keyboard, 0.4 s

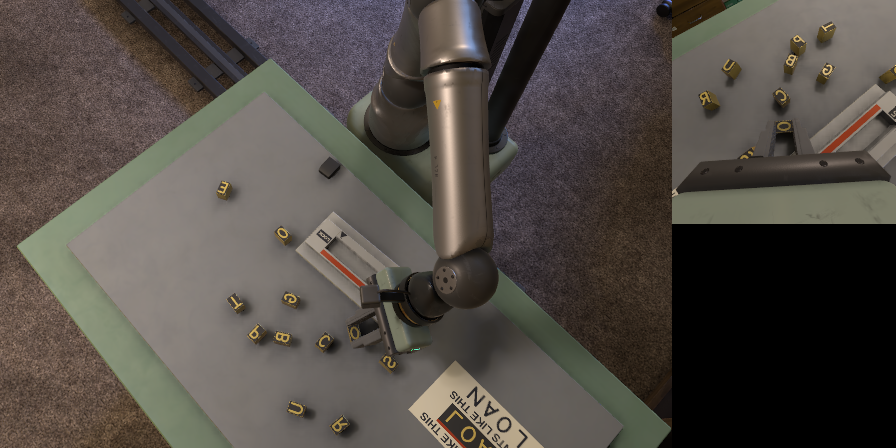R 33 848 165, -55 82 -13, -24 0 97, 23. Base. Camera 1747, 0 93 37, 100 0 0

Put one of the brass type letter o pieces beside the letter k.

> d5 r35 w5 q9 x23
